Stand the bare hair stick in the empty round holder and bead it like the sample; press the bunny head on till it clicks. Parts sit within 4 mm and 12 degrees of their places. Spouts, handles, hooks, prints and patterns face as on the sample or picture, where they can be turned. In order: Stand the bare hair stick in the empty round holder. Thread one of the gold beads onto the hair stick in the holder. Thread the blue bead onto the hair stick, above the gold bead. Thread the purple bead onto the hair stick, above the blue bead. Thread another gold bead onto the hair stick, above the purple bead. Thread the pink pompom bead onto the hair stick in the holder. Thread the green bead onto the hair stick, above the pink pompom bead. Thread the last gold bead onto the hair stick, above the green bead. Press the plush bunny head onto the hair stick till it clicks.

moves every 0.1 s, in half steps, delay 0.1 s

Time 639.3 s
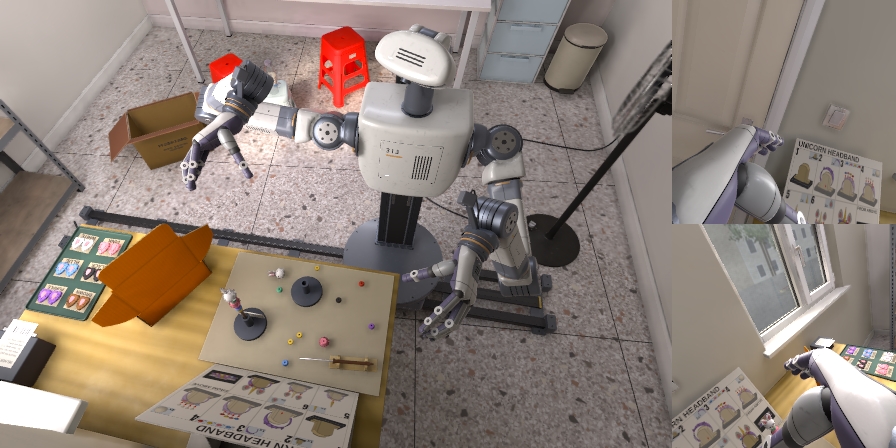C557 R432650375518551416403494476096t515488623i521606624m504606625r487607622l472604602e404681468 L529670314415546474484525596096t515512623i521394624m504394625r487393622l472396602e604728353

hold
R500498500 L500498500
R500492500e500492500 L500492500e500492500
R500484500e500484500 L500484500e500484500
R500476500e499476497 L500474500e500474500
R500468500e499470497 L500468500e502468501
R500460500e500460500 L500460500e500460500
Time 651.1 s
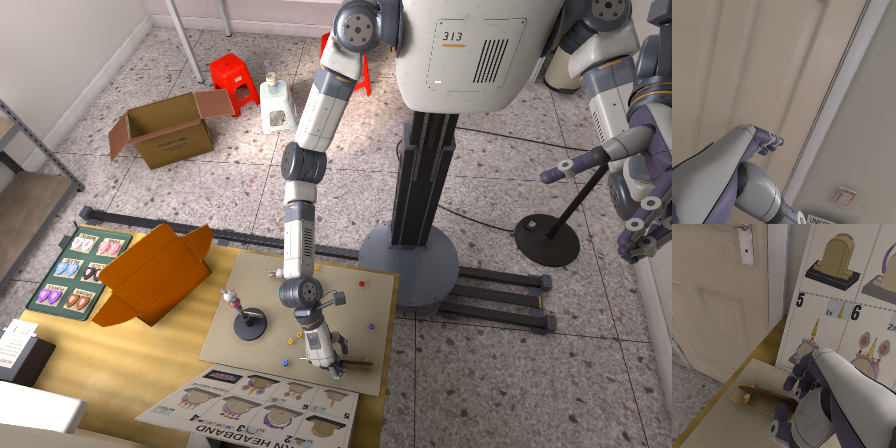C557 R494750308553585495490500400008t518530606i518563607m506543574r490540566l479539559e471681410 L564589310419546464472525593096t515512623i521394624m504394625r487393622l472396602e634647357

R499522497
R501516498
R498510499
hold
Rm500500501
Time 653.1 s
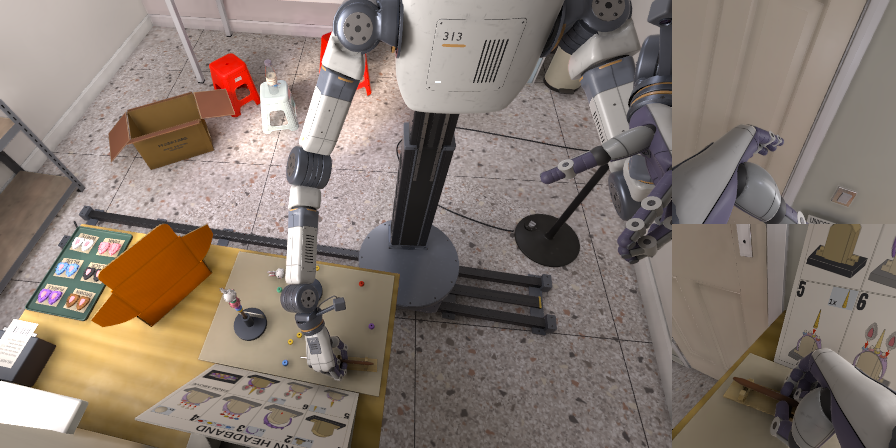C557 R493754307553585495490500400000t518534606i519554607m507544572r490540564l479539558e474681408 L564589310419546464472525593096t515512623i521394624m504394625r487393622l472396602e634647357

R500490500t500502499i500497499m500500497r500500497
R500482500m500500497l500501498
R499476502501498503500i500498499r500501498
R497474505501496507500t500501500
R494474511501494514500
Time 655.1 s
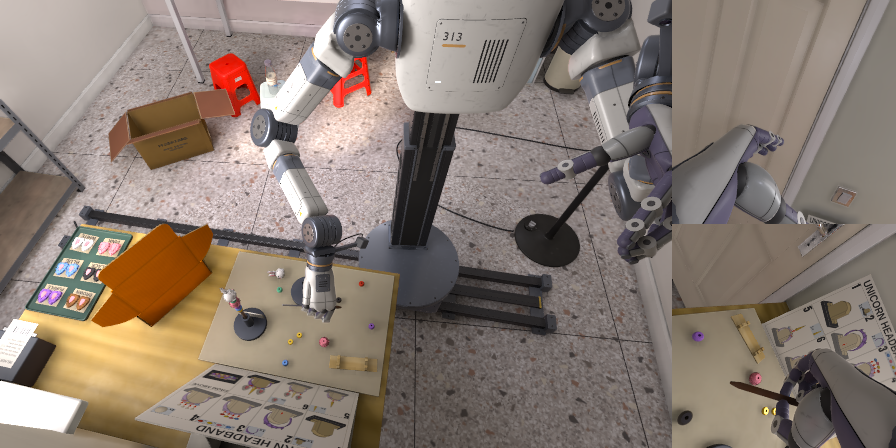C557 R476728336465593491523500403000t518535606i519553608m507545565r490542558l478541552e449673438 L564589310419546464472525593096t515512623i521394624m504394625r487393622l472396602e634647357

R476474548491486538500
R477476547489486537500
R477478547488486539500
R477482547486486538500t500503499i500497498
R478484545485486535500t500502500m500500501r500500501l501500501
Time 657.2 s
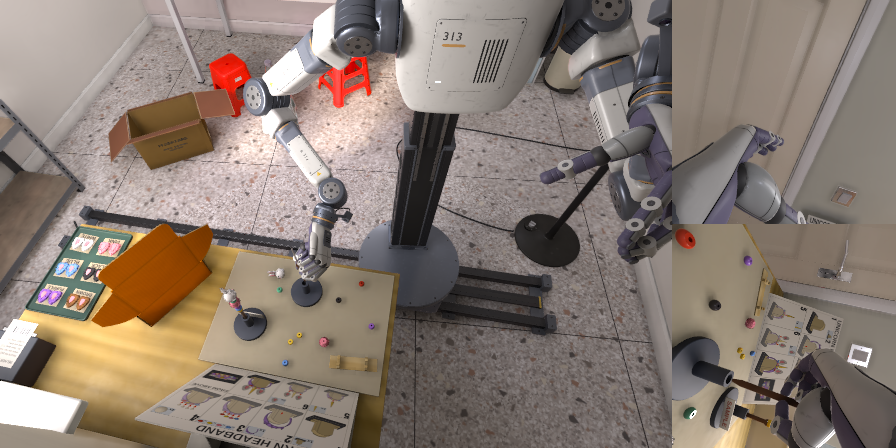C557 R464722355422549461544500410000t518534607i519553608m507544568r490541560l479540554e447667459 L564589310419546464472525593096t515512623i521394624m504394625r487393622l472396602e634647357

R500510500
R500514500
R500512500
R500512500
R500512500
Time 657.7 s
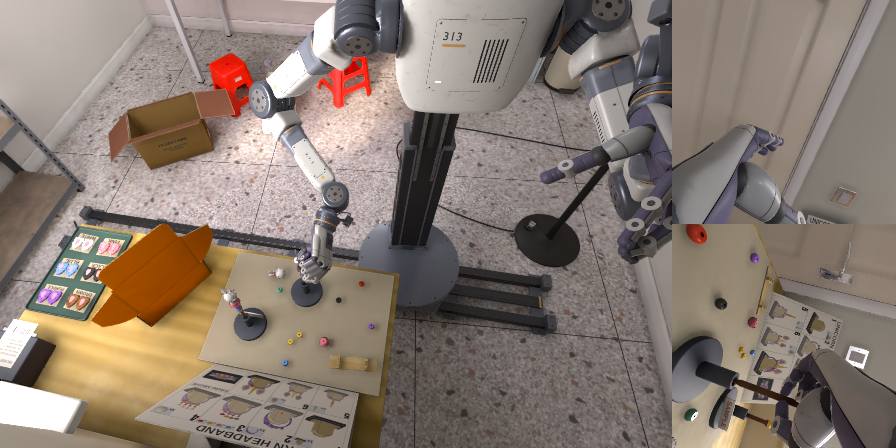C557 R464724355420546460544499410000t518534607i519553608m507544568r490541560l479540554e449669459 L564589310419546464472525593096t515512623i521394624m504394625r487393622l472396602e634647357

R500512500
R500512500
R500512500
R500512500
R500510500
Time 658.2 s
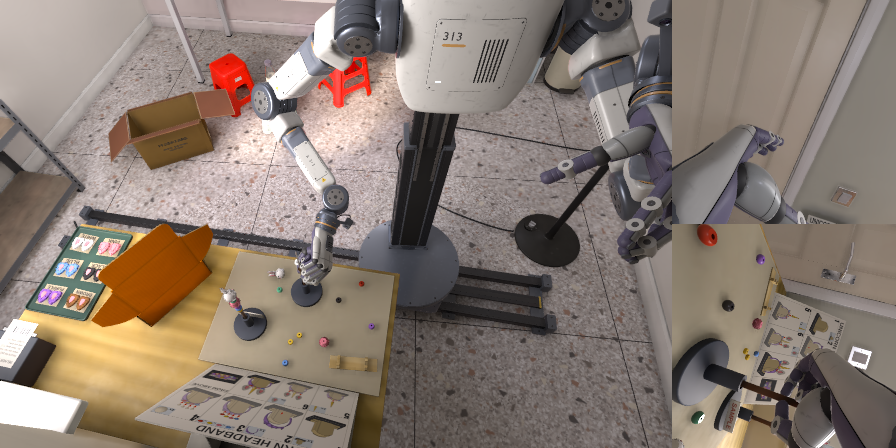C557 R464727355421546460544499410000t518534607i519553608m507544568r490541560l479540554e450670459 L564589310419546464472525593096t515512623i521394624m504394625r487393622l472396602e634647357

R500512500
R500512500
R500512500
R500512500
R500512500t500503498i500498499r500500501
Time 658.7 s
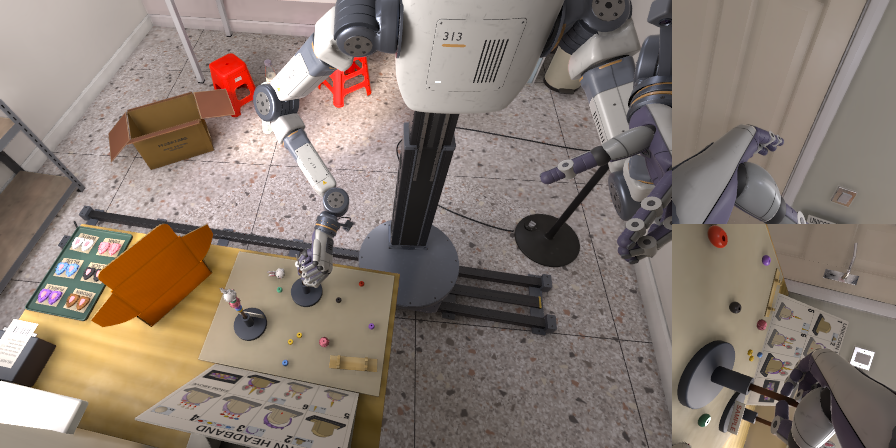C557 R464730355421546460544499410000t518534607i519553608m507544568r490541560l479540554e451671459 L564589310419546464472525593096t515512623i521394624m504394625r487393622l472396602e634647357

R500512500
R500512500
R500512500
R500512500
R500512500
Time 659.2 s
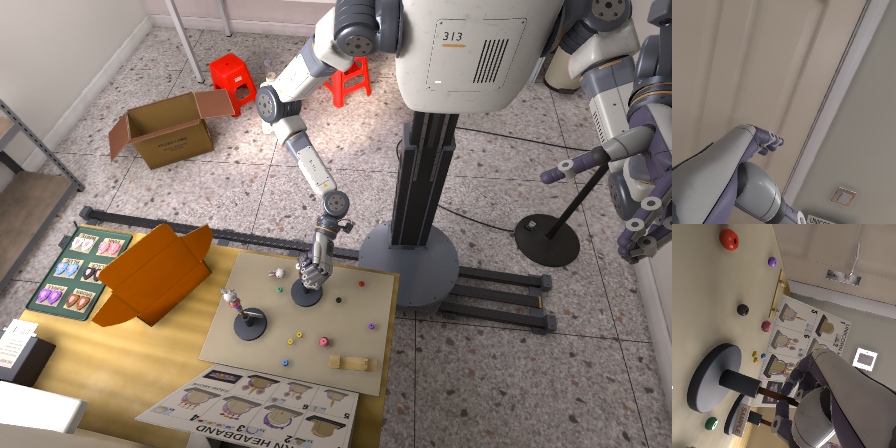C557 R464733355421546460544499410000t518535606i519554608m507544568r490541560l479540554e453673459 L564589310419546464472525593096t515512623i521394624m504394625r487393622l472396602e634647357

R500512500
R500512500
R499510502
hold
hold
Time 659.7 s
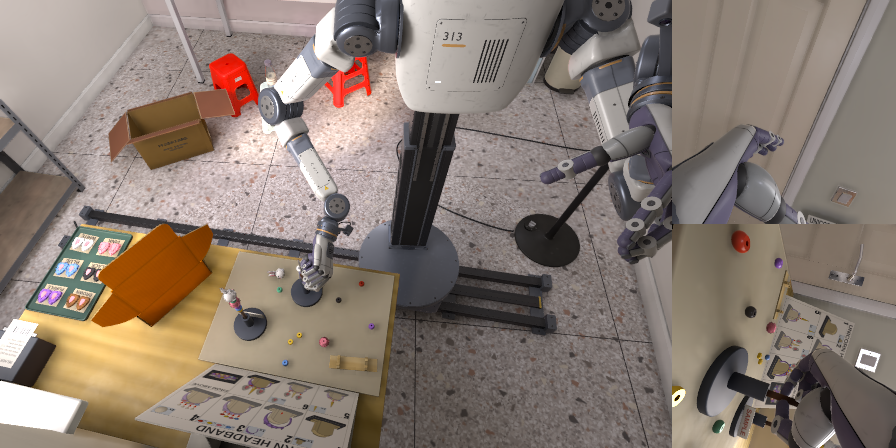C557 R464736355421546460544499410000t518535606i519554608m507544568r490541560l479540554e454673459 L564589310419546464472525593096t515512623i521394624m504394625r487393622l472396602e634647357

hold
Rt500501499i500498499
Rt500501500i500499500
Rt500498500i500502500
Rt500496500i500504500
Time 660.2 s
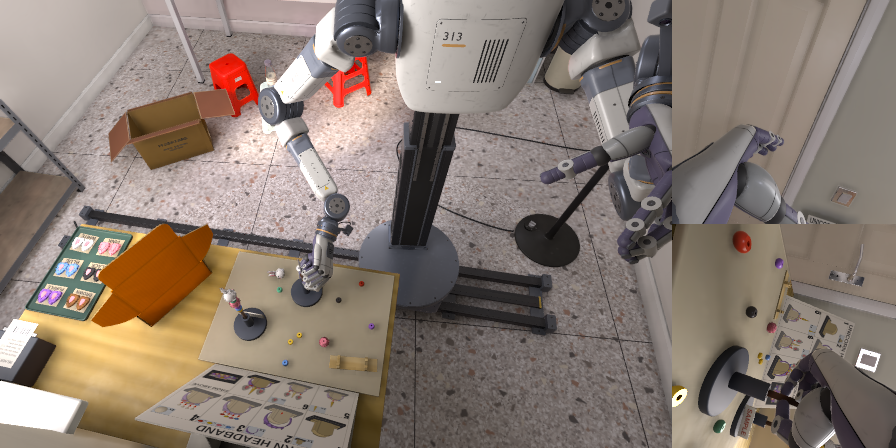C557 R464736355421546460544499410000t517534606i519555608m507544568r490541560l479540554e454673459 L564589310419546464472525593096t515512623i521394624m504394625r487393622l472396602e634647357

Rt500493500i499511499m500500501r500500501l500500501
Rt500493501m500500502r500500502l500500502
Rt500498500m500499505r500499503l500500503
Ri499502500r500499503l500500502
R505500503500502500500m500500504r500499503l500500502
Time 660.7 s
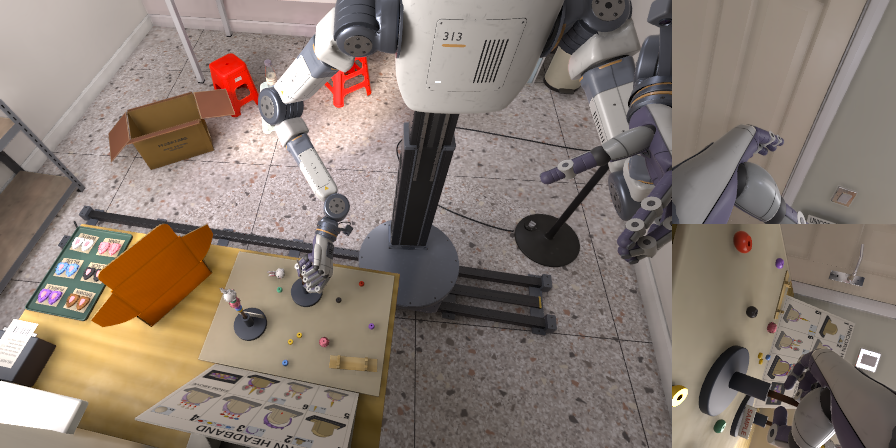C557 R464736355421546460544499410012t517528606i518566607m507543572r490540563l478540557e454673459 L564589310419546464472525593096t515512623i521394624m504394625r487393622l472396602e634647357

R518500510503506495500r500500502
R527502517506512489500r500500502
R529502522508520481500l501500501e518512505
R526502523510524478500
R524504522509526475500
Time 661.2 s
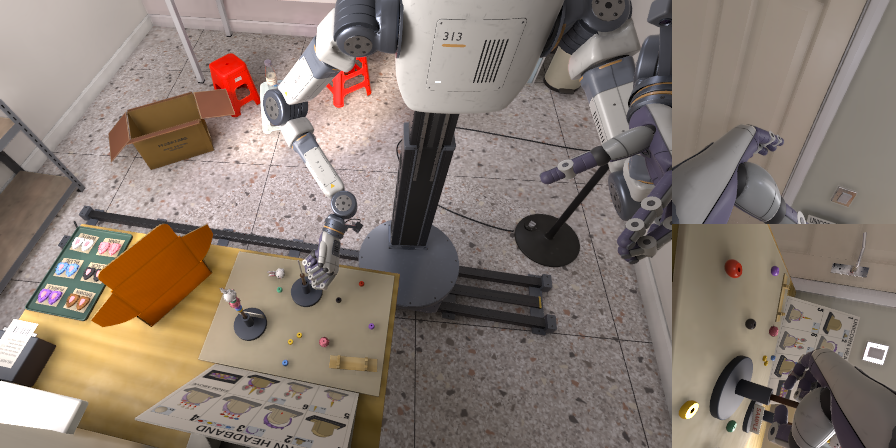C557 R469736360422556472533499406011t517529606i517566608m507544574r490540566l479540559e457676460 L564589310419546464472525593096t515512623i521394624m504394625r487393622l472396602e634647357

R521506520508528473500l500499501
R516506520506530472500
R513504518505530471500
R511506517503530470500
R509506516503530470500
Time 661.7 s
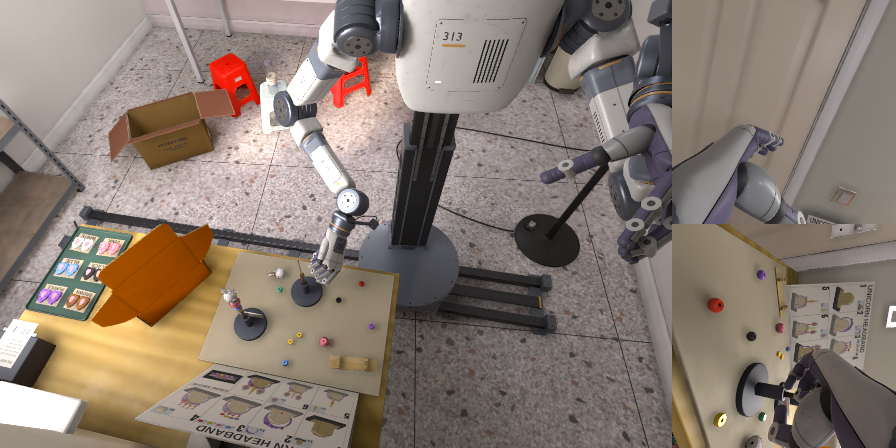C557 R474739365434575493509498400011t517529606i517566608m507544574r490540566l478539560e463679462 L564589310419546464472525593096t515512623i521394624m504394625r487393622l472396602e634647357

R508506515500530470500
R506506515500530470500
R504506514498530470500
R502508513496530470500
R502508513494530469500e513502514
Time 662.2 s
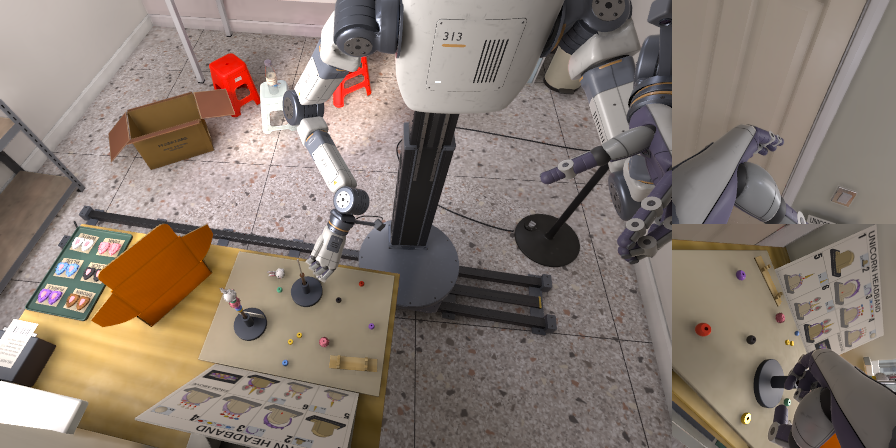C557 R476741370455589507483499402011t517529606i517566608m507544574r490540566l478539560e469681465 L564589310419546464472525593096t515512623i521394624m504394625r487393622l472396602e634647357

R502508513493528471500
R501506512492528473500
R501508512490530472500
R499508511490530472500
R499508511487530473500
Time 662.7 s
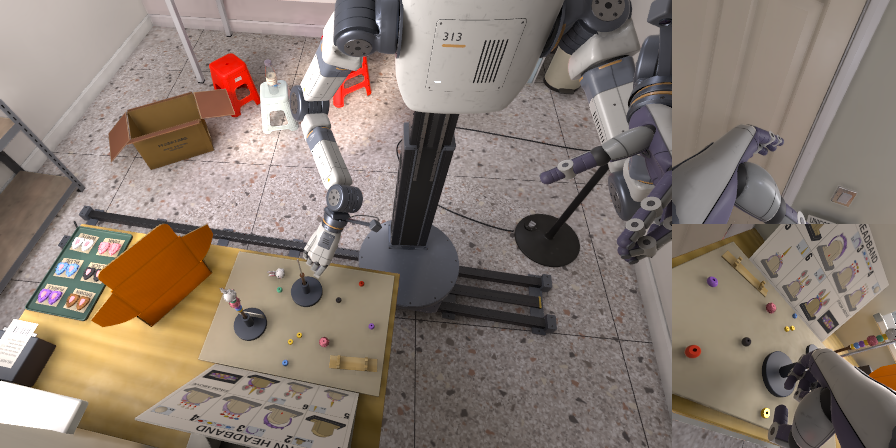C557 R477743372481598508458499409011t517529606i517566608m507544574r490540566l478539560e473681470 L564589310419546464472525593096t515512623i521394624m504394625r487393622l472396602e634647357

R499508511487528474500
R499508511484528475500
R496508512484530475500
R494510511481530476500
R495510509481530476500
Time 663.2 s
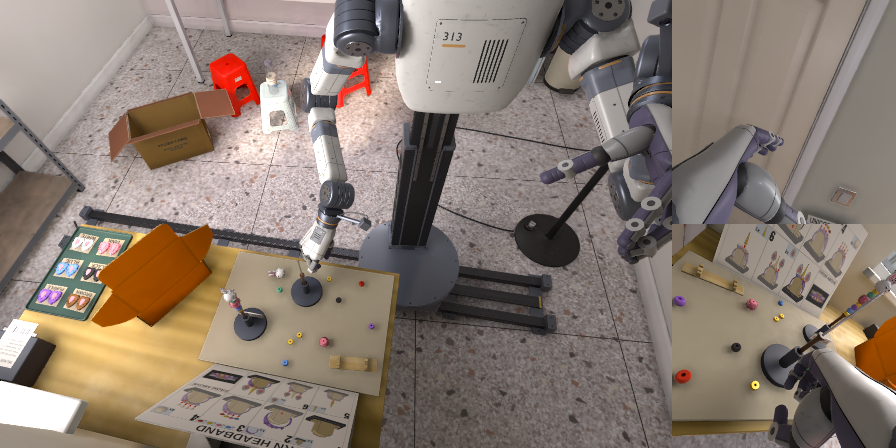C557 R477745375503600496437499423011t517529606i517566608m507544574r490540566l478539560e480681477 L564589310419546464472525593096t515512623i521394624m504394625r487393622l472396602e634647357

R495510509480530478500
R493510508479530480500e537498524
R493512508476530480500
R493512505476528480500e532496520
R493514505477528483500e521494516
